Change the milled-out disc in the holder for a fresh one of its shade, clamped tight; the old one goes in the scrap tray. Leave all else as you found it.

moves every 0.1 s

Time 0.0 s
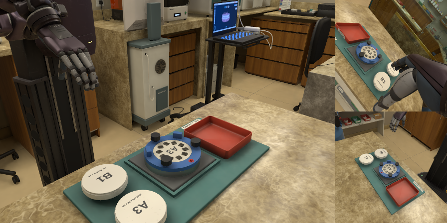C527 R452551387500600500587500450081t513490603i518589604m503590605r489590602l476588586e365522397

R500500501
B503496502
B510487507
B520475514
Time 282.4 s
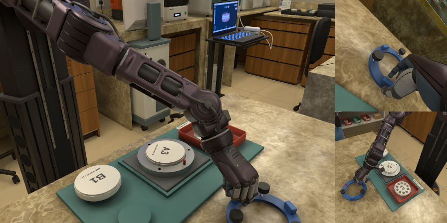C527 R536602351499600500571501429013t512521605i512557605m505537563r492533556l482533550e461527382

hold
R500499501
hold
hold
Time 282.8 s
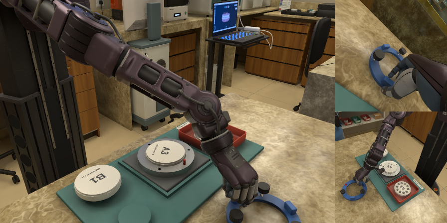C527 R536603352499600500571501429013t512521605i512557605m505537563r492533556l482533550e461528383

hold
Rt500506500i500496500
hold
hold
Rt500505500i500496500
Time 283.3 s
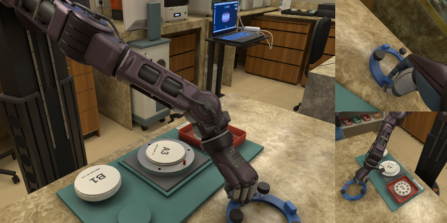C527 R536603352499600500571501429006t512526605i513553605m505537563r492533556l482533550e461528383

Rt500503500
Rt500500499i500496501
Ri500496500
Rt500499500i501495500
hold
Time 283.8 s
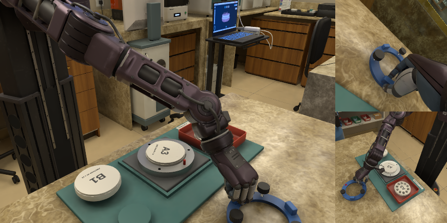C527 R536603351500600500571501429004t512526604i513550606m505537563r492533556l482533550e461528383

Rt501507498i502491497m500500499r500500499l500500499
Rt501514496i502486494m500500497r500500497l500500498
Rt502518493i503483492l501500498
Rt502517494m500500497l501500498
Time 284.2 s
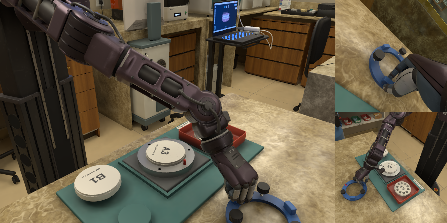C527 R536603352500600500571500429003t512527604i513548605m505537560r492533553l482533549e461528383

Rt502518494m500500497r500500498l501500498
Rt502517494r500500498
Rm500500497r500500498l500500498
hold
Rm500500497r500500498l500500498
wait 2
Rm500501498r500501498l500501498
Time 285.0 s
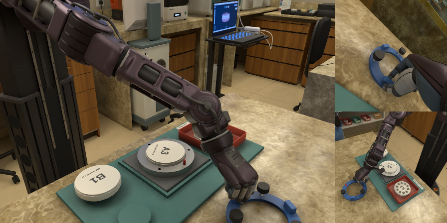C527 R536603352500600500571500429003t512527604i513548605m505538554r492534549l482534544e461528383

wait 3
Rr499501499l500501499
hold
hold
R499499502495500496500
R498499502491500492500r500501500
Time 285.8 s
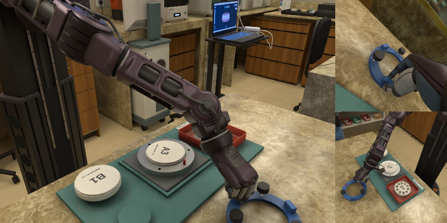C527 R536603352502600497571497429002t512528604i514547605m505538553r491535547l482535543e460528382

R497498502490500490500e490496486
R498498503490500490500
R498497503491500491500
R499495503493500492500
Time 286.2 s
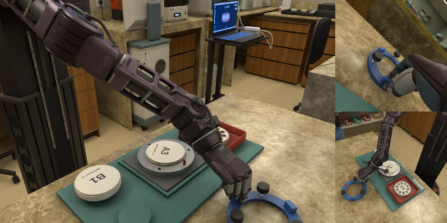C527 R536602352515598484569478431002t512528604i514548605m505538553r491536547l482535543e456527377

R499493502496500495500
R500491502498500497500
R500489501
R499489501
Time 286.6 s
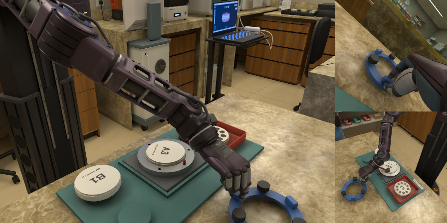C527 R536599352520596480568472432002t511529604i514548605m505538553r491536547l482535543e455526375

R499491501
hold
hold
hold
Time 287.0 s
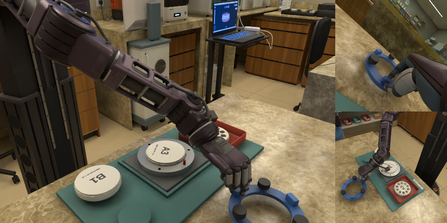C527 R536598352520596480568472432002t511529604i514548605m505538553r491536547l482535543e454525374

R498494503t504516495
R496490504499500499500e497491494
R494485505499500498500
R493482507
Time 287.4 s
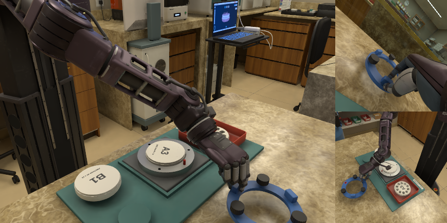C527 R535594353521596480568471432002t512528604i514548605m505538553r491536547l482535543e453522372

R490478509499500498500
R487476510499499498500
R484480511500495498500
R482486511500491499500
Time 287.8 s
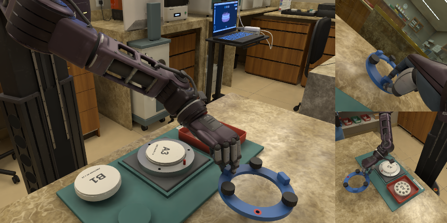C527 R530586356523595480569469434002t512528604i514548605m505538553r491536547l482535543e447517366

R480493511500488500500e478491485
R479497512500487500500e479493487
R478498512500487499500e478495488
R478499512499487499500
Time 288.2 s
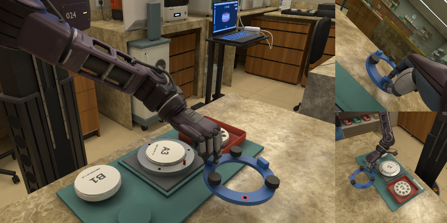C527 R522585361527595485579469447002t513528604i514548605m505538553r491536547l482535543e437514360

R478499511499487500500
R479499511500488500500
R479498511500488500500
R479498511500487500500
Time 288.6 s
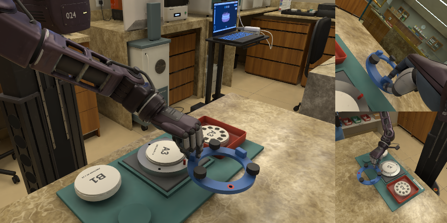C527 R513584365529595489588469463002t513528604i514548605m505538553r491536547l482535543e428513356

R479499511500487499500
R479499511500487499500
R479499511500487500500
R479498511500487500500
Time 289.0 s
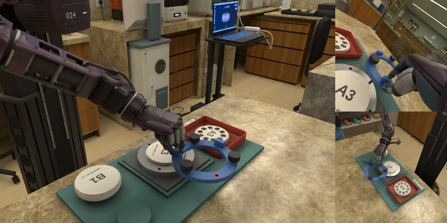C527 R504584369530595495593469480002t513528604i514548605m505538553r491536547l482535543e418512354

R479498511500488500500
R479499511500488500500
R479499511500487499500
R480499511500487499500
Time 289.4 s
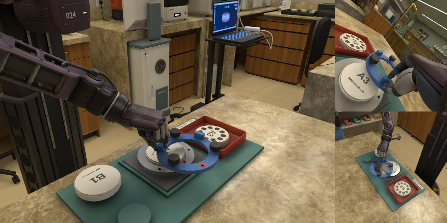C527 R496584374531595501595469497002t513528604i514548605m505538553r491536547l482535543e409511353

R481499510500488500500
R483498509500489500500
R485498508500491500500
R487499507500492500500
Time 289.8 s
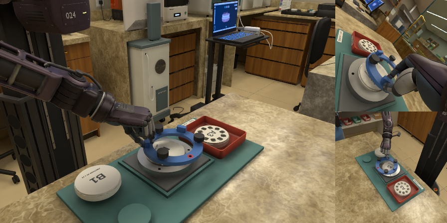C527 R488584377530595505594470513002t513528604i514548605m505538553r491536547l482535543e403510353

R489501506500493500500
R492503505500495499500
R496505504501497499500
R499506502
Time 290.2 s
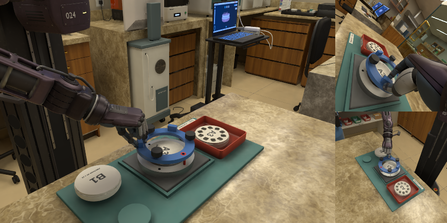C527 R484586379530595508593469520002t513528604i514548605m505538553r491536547l482535543e400512353

R500504501
hold
hold
hold
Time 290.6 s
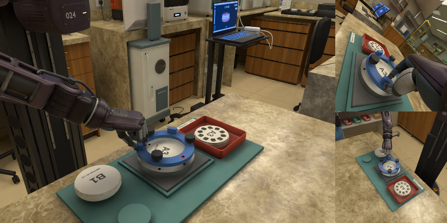C527 R484588379530595508593469520002t513528604i514548605m505538553r491536547l482535543e400513353

hold
hold
R501498502
hold
hold
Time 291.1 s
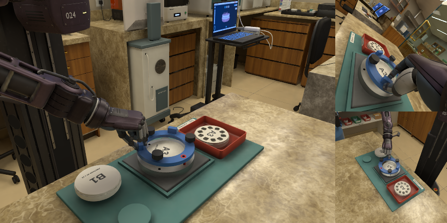C527 R485588379530595508593469520002t513528604i514548605m505538553r491536547l482535543e400513353

hold
R501499502500499499500
R501500502500497498500
R501500501500496498500
R500500501500496498500
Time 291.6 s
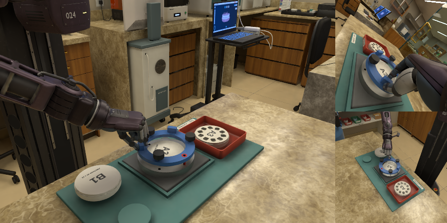C527 R485588379531595510592468523002t513528604i514548605m505538553r491536547l482535543e399515354

hold
hold
hold
hold
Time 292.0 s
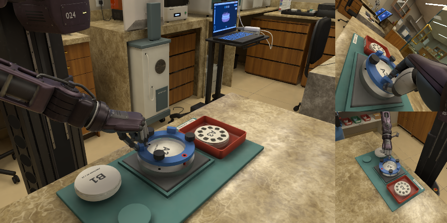C527 R485588379532594510591467525002t513528604i514548605m505538553r491536547l482535543e399516354

hold
hold
hold
hold
